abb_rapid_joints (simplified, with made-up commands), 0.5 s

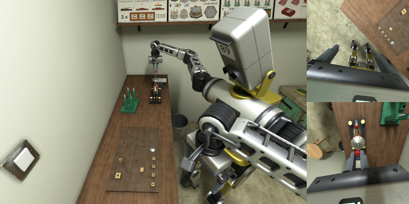R joints 83 121 -74 65 -90 100 -122, 58 -732 275, 1 0 -100, 92 -40 1, 14. L joints 119 40 -91 107 117 -100 69, 379 140 378, 0 0 -100, 0 -100 0, 110. Torso joints 478. Base. Camera 596 275 809, -36 -71 -61, -88 47 -3
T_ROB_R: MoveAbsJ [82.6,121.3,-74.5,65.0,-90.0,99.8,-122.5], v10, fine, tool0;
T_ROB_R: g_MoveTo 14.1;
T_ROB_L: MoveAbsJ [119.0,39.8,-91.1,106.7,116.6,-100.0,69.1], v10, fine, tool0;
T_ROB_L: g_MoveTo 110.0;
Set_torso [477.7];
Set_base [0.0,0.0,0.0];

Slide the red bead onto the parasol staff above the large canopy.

T_ROB_R: MoveAbsJ [84.1,121.5,-76.5,66.8,-90.2,98.8,-121.0], v20, fine, tool0;
T_ROB_R: g_MoveTo 9.2;
T_ROB_L: MoveAbsJ [119.1,39.7,-91.0,106.6,116.7,-100.1,69.1], v10, fine, tool0;
